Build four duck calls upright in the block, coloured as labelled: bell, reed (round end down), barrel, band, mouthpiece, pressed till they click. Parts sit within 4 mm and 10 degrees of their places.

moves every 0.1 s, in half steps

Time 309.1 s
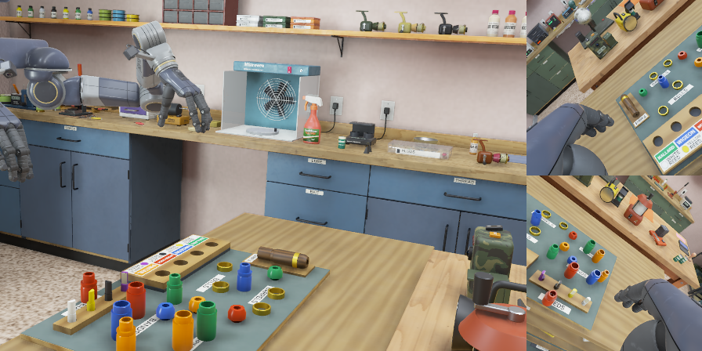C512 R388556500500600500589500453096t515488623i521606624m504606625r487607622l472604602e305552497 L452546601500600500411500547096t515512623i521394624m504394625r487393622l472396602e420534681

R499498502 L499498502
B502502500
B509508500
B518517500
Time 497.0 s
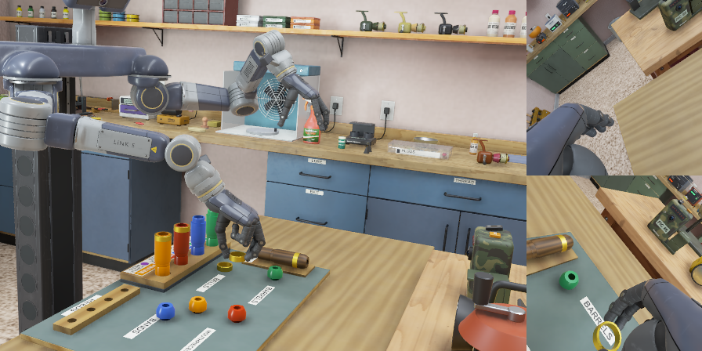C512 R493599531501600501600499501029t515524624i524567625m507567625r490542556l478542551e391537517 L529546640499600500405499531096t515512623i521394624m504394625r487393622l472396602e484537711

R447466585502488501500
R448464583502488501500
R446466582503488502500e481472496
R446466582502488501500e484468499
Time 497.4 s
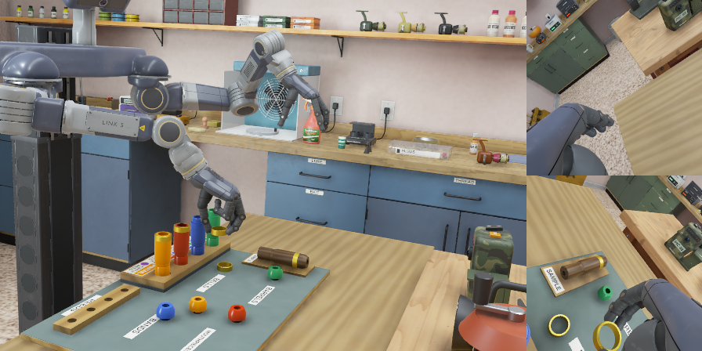C512 R481591549500600501599500510029t515524624i524567625m507567625r490542556l478542551e384531515 L529546640499600500405499531096t515512623i521394624m504394625r487393622l472396602e484537711

R447468580502488501500e486470500
R448472579502488501500e492478502
R452478574502490501500e496482502
R462492559503492499500e501490503
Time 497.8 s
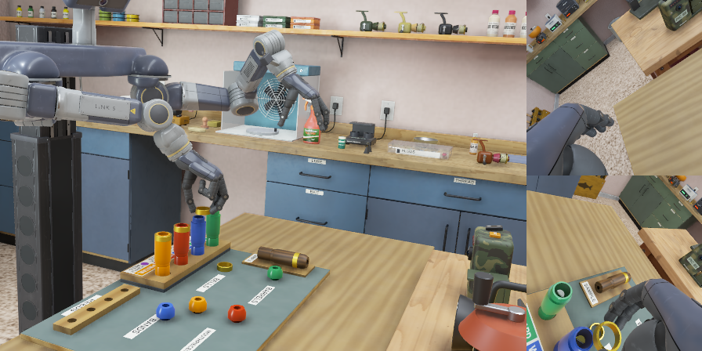C512 R471586566500600502598500518029t515524624i524567625m507567625r490542556l478542551e381525515 L529546640499600500405499531096t515512623i521394624m504394625r487393622l472396602e484536711

R476508535502492501500e500498500
R489512516502494501500e503506499
hold
hold
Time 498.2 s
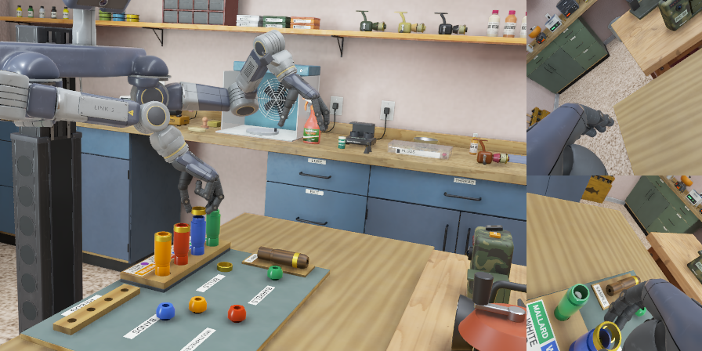C512 R469588569499600503598500521029t515524624i524567625m507567625r490542556l478542551e381524515 L529546640499600500405499531096t515512623i521394624m504394625r487393622l472396602e484537711

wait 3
R498500499
hold
R498500499
hold
hold
R499502502
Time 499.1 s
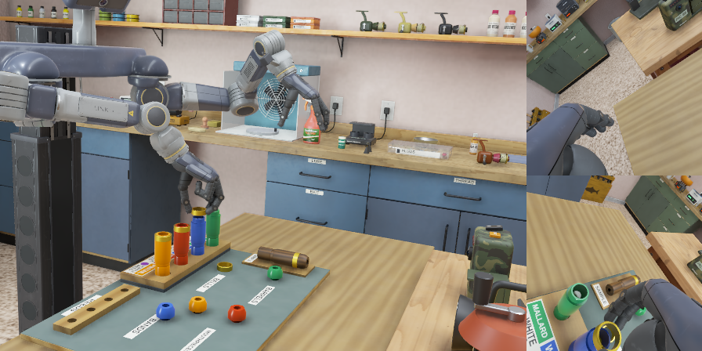C512 R469588568499600503598500521029t515524624i524567625m507567625r490542556l478542551e381525515 L529546640499600500405499531096t515512623i521394624m504394625r487393622l472396602e484537711

R498504503
R498508503
R497510501m499493498r499501500
R497512501
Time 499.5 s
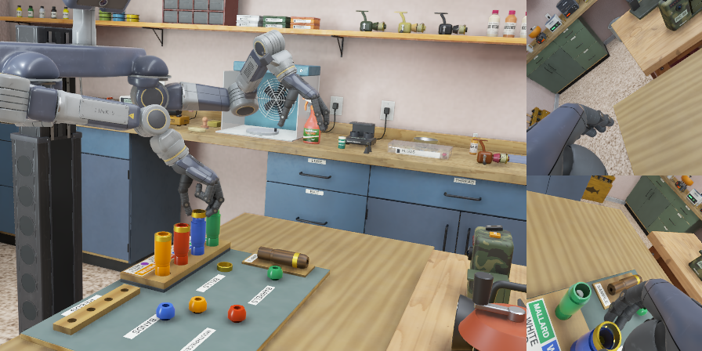C512 R469590569499600503598500521029t515524624i524567625m506567625r490542556l478542551e381526515 L529546640499600500405499531096t515512623i521394624m504394625r487393622l472396602e484537711

R497510501
hold
R497498501
hold
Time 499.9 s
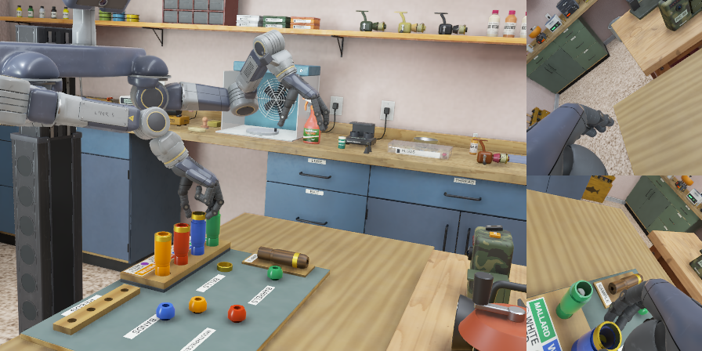C512 R469591569499600503598500521029t515524624i524567625m506567625r490543556l478542551e381526515 L529546640499600500405499531096t515512623i521394624m504394625r487393622l472396602e484537711

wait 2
Rt501513497i499493498m500495498
Rt500504499i500498499m500498499
Rt500499500i500501500m500501500
Rt500498500i500502500m500502500
Rt500497500i500503500m500503500
Rt500497500i500504500m500504500
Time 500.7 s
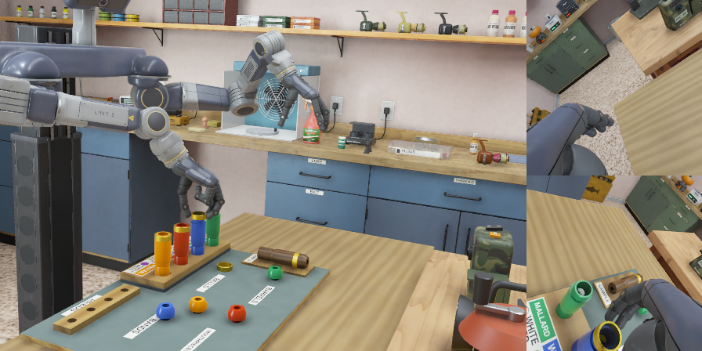C512 R469591569499600503598500521034t515521624i524570625m506570625r490543556l478542551e381526515 L529546640499600500405499531096t515512623i521394624m504394625r487393622l472396602e484537711

hold
Rt500499500i500503500m500503500r500499502l500499504
R497496501r500498506l500499503
R497484501496500495500r500499504l501498506
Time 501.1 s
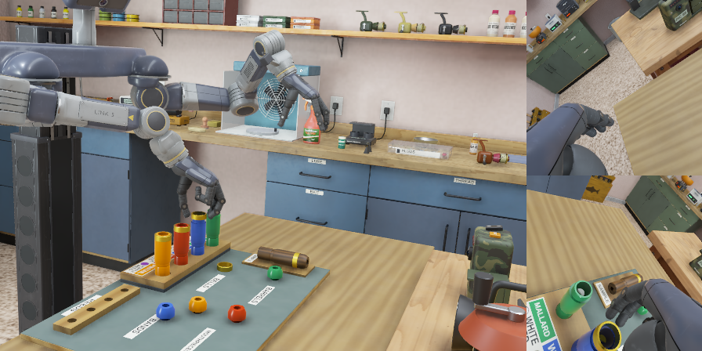C512 R469590569500600502598500521039t515519624i524574625m506573625r490541560l478541554e381526515 L529546640499600500405499531096t515512623i521394624m504394625r487393622l472396602e484537711

R494472501497500491500l501499503
R494476501497500493500r500500502l500500503
R497488501l500500502
Rt500501500r500500502
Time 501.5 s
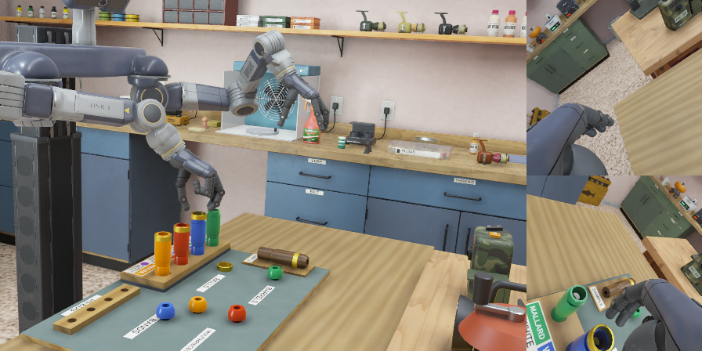C512 R468587569504600501598496521040t515519624i524574625m506573625r490541562l478540558e379524515 L529546640499600500405499531096t515512623i521394624m504394625r487393622l472396602e484537711

Rr500500502
R497498501r500500502l501500501
Rt500508500i499492500m501492500r500499503l501500501
Rt500501500i499498500m501499500
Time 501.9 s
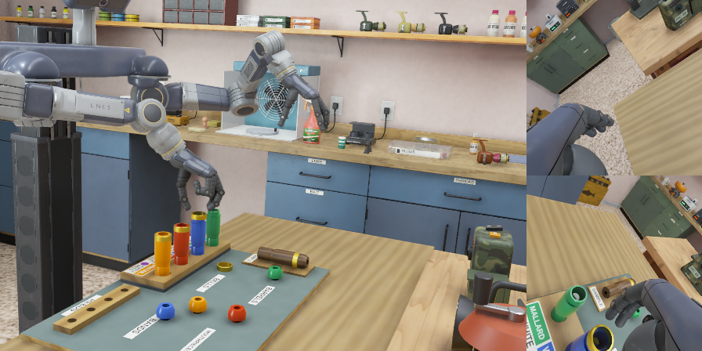C512 R468586569503600501598497521032t515523624i524570625m506570625r490540565l479539559e379524515 L529546640499600500405499531096t515512623i521394624m504394625r487393622l472396602e484537711

Rt500507499i499497500m500497499r500499500
Rt500504500i500495500m500495500r500500501
Rt500503500i500495500m500495500
Rt500502500i500495500m500496500r500500501
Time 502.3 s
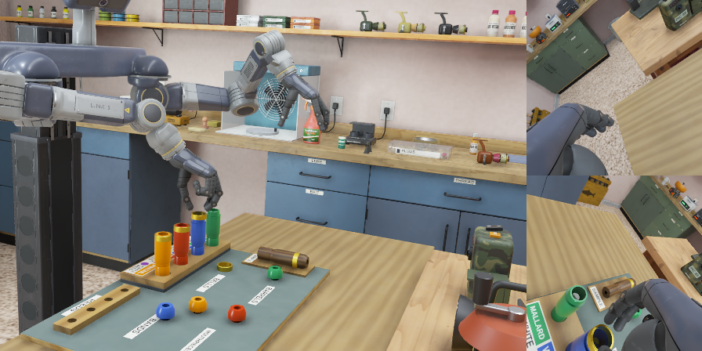C512 R468586569503600501598497521024t515527624i523566625m506566625r490540566l479539559e379524515 L529546640499600500405499531096t515512623i521394624m504394625r487393622l472396602e484537711

Rt500503500i500496500m500496500
Rm500497500
Rt500503500
Rt500503499i500497499m500498499r500500499
Rt501510497i499494498m500495498r500500497l500500498
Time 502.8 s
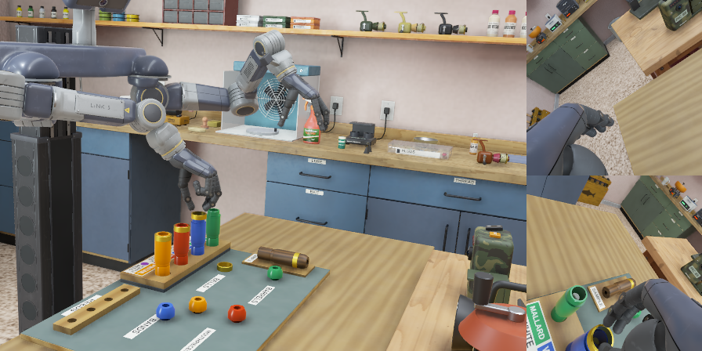C512 R468586569503600501598497521016t515531624i523562625m506562625r490540566l479539559e379524515 L529546640499600500405499531096t515512623i521394624m504394625r487393622l472396602e484537711

Rt500501500i500499500m500499500r500500499l500499500
Rt500504500i500498500m500498500r500500499l500500499
Rt500508498i500497499m499496499r500501497l501501498
Rt499497501i501503501m500502501r500500501l500500501
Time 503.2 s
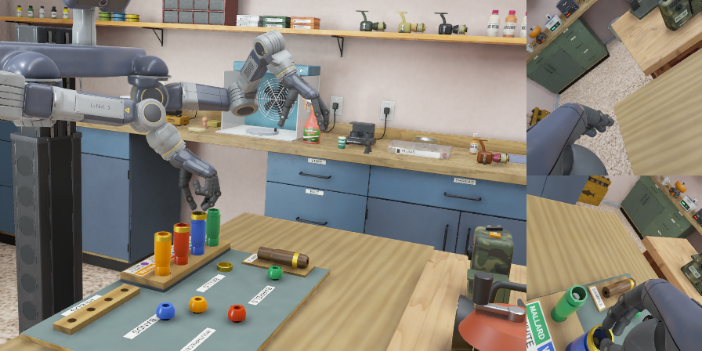C512 R468586569503600501598497521007t516537623i523558624m506559624r490540564l479539558e379524515 L529546640499600500405499531096t515512623i521394624m504394625r487393622l472396602e484537711

Rr500500502
Rr500500502
R497502501r500500501
R497508501m500501500
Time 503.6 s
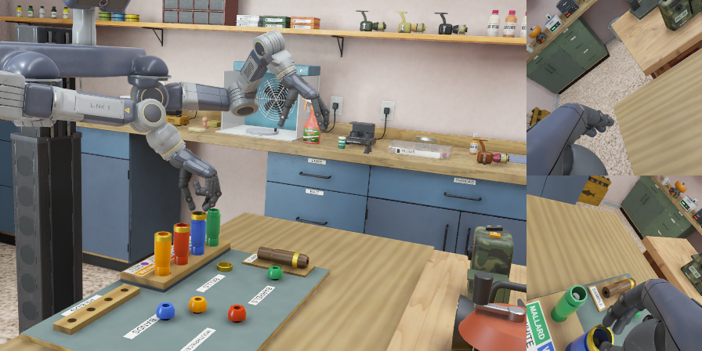C512 R468587569503600501598497521015t514532624i524562626m506562625r490540566l478539559e379524515 L529546640499600500405499531096t515512623i521394624m504394625r487393622l472396602e484537711

R497512501l501500500
R497514501
R497514501e503504499
R496518499t501500500e504504501
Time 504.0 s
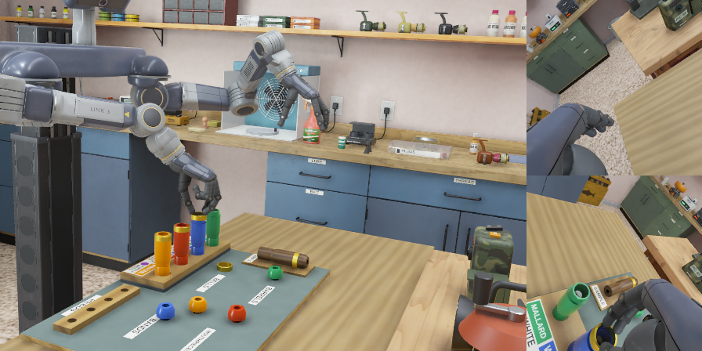C512 R468589569504600501598496521016t514531624i524562626m506562625r490540566l479539559e379526515 L529546640499600500405499531096t515512623i521394624m504394625r487393622l472396602e484537711

R497520501
R496522499
R496522499i499500500
R496524499
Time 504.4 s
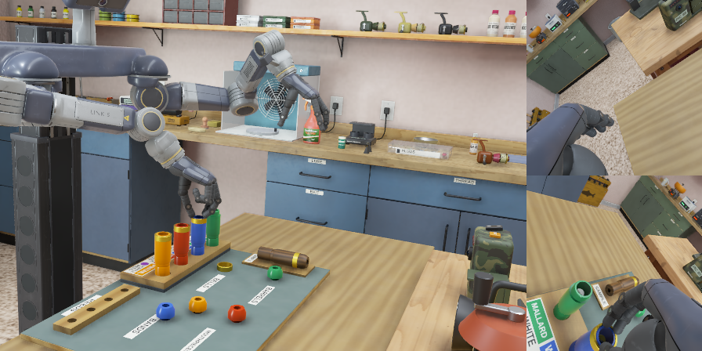C512 R469591569504600501598495521016t515531624i524562625m506562625r490540566l479539559e379527515 L529546640499600500405499531096t515512623i521394624m504394625r487393622l472396602e484537711

R496526499t501500501i500501500
R494528498
R495522497t502500501
R497512498
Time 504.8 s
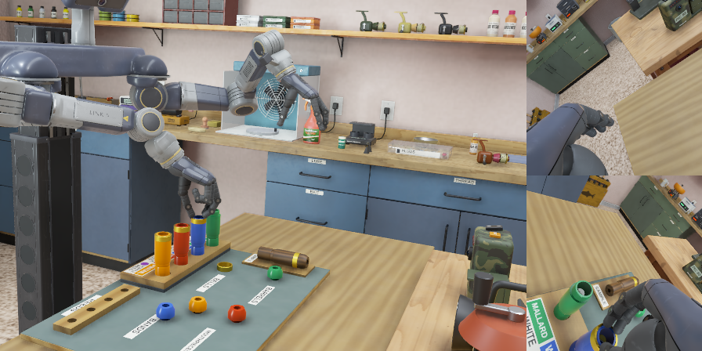C512 R468591569505600501598495521015t514532624i523562625m506562625r490540566l479539559e380527515 L528546640499600500405499531096t515512623i521394624m504394625r487393622l472396602e484537711

R497504498m500501501
R497494501t502499500
R497490501
hold
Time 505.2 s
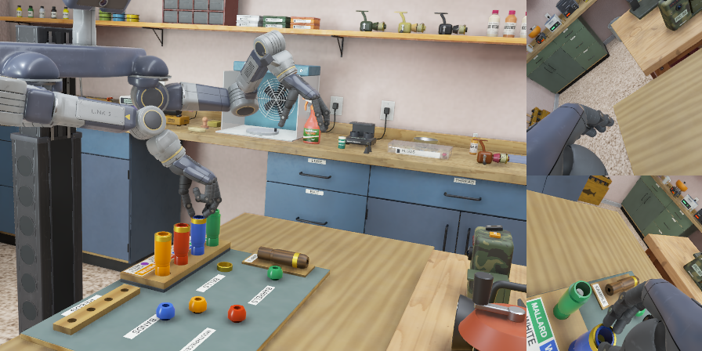C512 R469590569503600501598497521017t516531625i524562625m506563625r490540566l479539559e380526515 L529546640499600500405499531096t515512623i521394624m504394625r487393622l472396602e484537711

Rt499500500
hold
hold
R509490494500502500500t500492500i500508500m500508500e506490502
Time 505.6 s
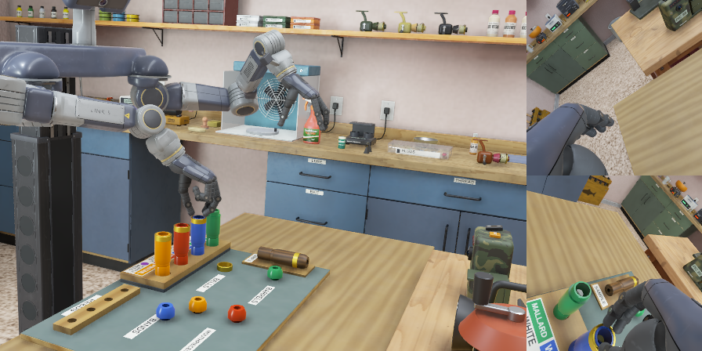C512 R468590569503600501598497521017t515531625i524562625m506563626r490540566l479539559e379526515 L529546640499600500405499531096t515512623i521394624m504394625r487393622l472396602e484537711

R521478488t500485500i500515500m500515500e515488506
R538472480500504500500m500513500e524492507
R551478475500504500500e535498509
R553504473499504502500e536508508
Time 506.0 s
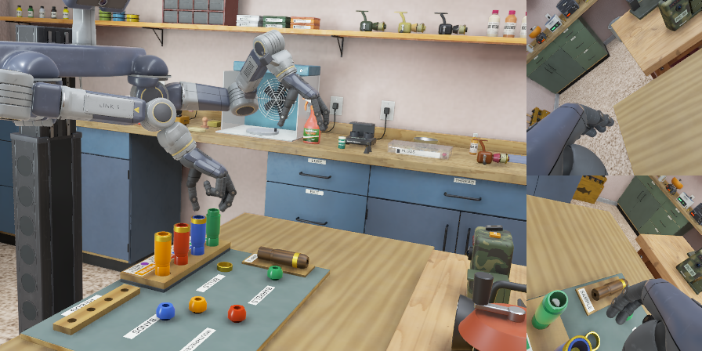C512 R475585565503600501598497519044t515518625i524576625m506576626r490540566l479539559e384524516 L529546640499600500405499531096t515512623i521394624m504394625r487393622l472396602e484537711

R545534477499504502500e539526507
R533564484499504502500e531536504
R522584486500504500500e530548506
R513592492500504500500
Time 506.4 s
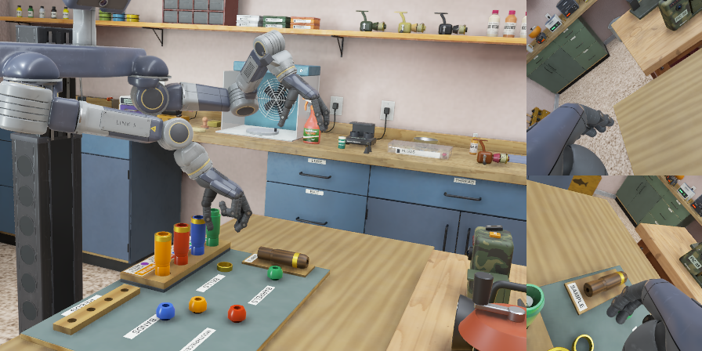C512 R485598560501600500599499516046t515516625i524577625m506577626r490540566l479539559e391531517 L529546640499600500405499531096t515512623i521394624m504394625r487393622l472396602e484537711

R505588496500504500500e520548506 Le503500499
R500568500500504500500
R500542500500504500500
R497520501
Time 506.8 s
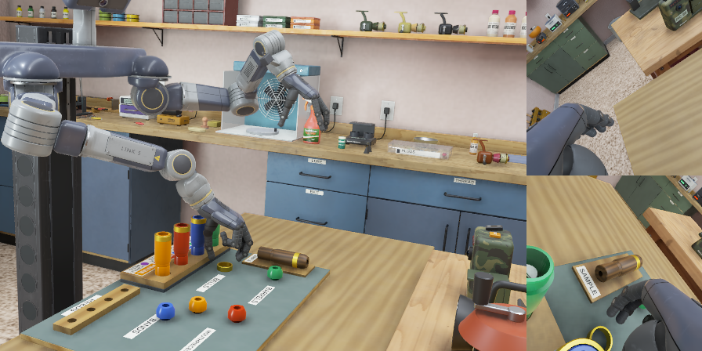C512 R486612560500600500599500513046t515516625i524577625m506577626r490540566l479539559e394540518 L529546640499600500405499531096t515512623i521394624m504394625r487393622l472396602e484536711

hold
R497498501
hold
hold
hold
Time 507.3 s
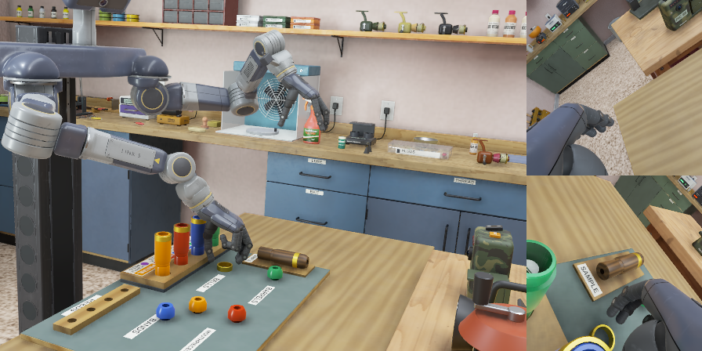C512 R486614560500600500599500513046t515516625i524577625m506577626r490540566l479539559e394540518 L529546640499600500405499531096t515512623i521394624m504394625r487393622l472396602e484536711

R498514499t500506500i500495500m500494500
R498528499
R497522501t500506500i500495500m500494500
Rt500505500i500495500m500494500
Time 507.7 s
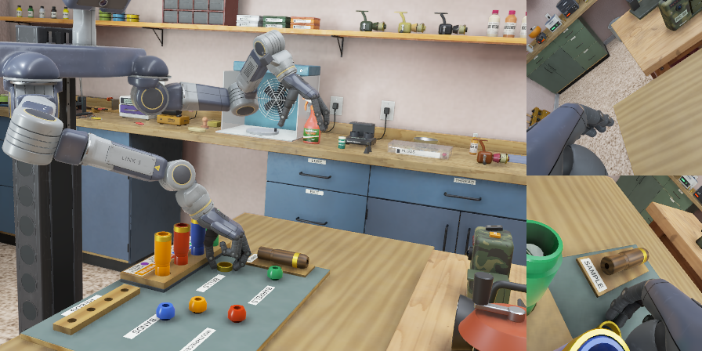C512 R486618560500600500599500513035t515521625i524572625m506571626r490540566l479539559e394543519 L529546640499600500405499531096t515512623i521394624m504394625r487393622l472396602e484537711

Rt500505500i500495500m500494500
Rt500505500i500495500m500494500
Rt500500499i500498500m500500499
Rt500508498i500498499m500496498r500500499
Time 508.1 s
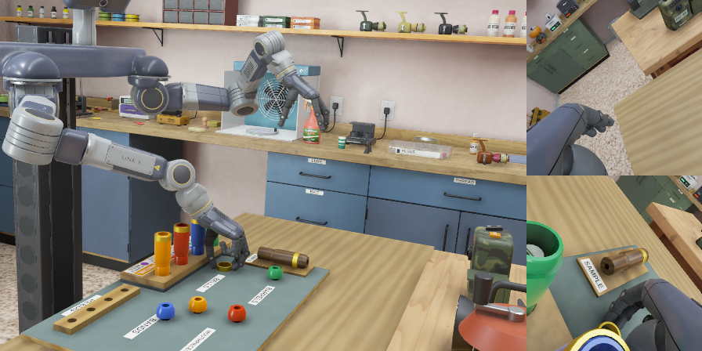C512 R486618560500600500599500513032t515522625i524569626m506569626r490540566l479539559e394543519 L529546640499600500405499531096t515512623i521394624m504394625r487393622l472396602e484537711

Rt501515496i499495498m500493497r500500497l500500498
Rt502520495i499493498m500491497
Ri499492498r500500497l501500497
Rm499491497r500500497
